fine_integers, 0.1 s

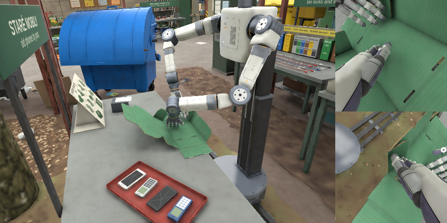R 398 -142 834, 3 -27 -96, -11 96 -27, 30, tips 55 104 74, 27 144 97, 4 154 102, -17 145 97, -40 121 88. L 510 106 813, 9 20 -97, 32 92 22, 29, tips 55 -104 74, 26 -143 97, 5 -154 102, -18 -144 97, -39 -120 89. Base. Camera 866 1116 1499, -26 -85 -45, -94 32 -6
39793,-14182,83435,-1781,30915,-4328,2992,5525,10386,7439,2685,14399,9664,383,15356,10183,-1730,14516,9714,-3961,12083,8795,51037,10575,81346,5086,30207,3319,2932,5518,-10408,7411,2645,-14316,9703,462,-15363,10165,-1785,-14434,9745,-3939,-12025,8861,0,0,0

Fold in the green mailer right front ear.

40355,-15652,83854,329,31150,-4365,2924,5548,10333,7477,2764,14503,9545,358,15441,10121,-1722,14519,9708,-3946,12325,8560,50550,10881,80375,5391,30121,4295,1397,5513,-10406,7420,2648,-14365,9680,1083,-14269,11256,-1792,-14437,9740,-3948,-12250,8534,-1,-2,3
